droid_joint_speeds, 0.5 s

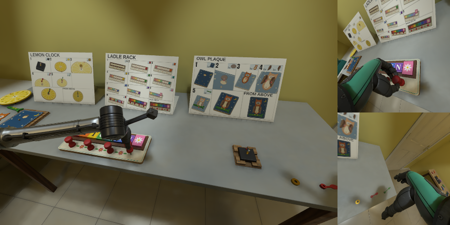R joints 115 90 -85 126 -114 101 -106, 421 -411 270, -1 0 -100, 69 -72 -1, 96, tips 15 -12 123, 21 106 124, 4 106 125, -13 107 122, -28 104 102. L joints 77 67 -81 133 41 -96 102, 436 244 84, -1 -1 -100, -79 -61 1, 19, tips 14 -29 124, 25 -63 126, 6 -62 125, -10 -43 56, -22 -41 51. Torso joints 232. Base. Head 11 32. Camera 149 18 493, 75 17 -63, 20 -98 -3

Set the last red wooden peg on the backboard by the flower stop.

[0.00, 0.00, 0.00, 0.00, 0.00, 0.00, 0.00, 0.00, 0.000, 0.000, 0.000, 0.000, 0.000, 0.000, 0.000, 0.000, 0.000, 0.000, 0.000, 0.000, 0.000, 0.000, 0.000, -0.02, 0.00, -0.02, 0.02, -0.06, 0.01, 0.03, 0.96, 0.000, 0.000, 0.000, 0.000, 0.000, 0.000, 0.000, 0.000, 0.000, 0.000, 0.000, 0.000, 0.000, 0.000, 0.000, 0.000, 0.000, 0.000, 0.000, 0.00, 0.00]
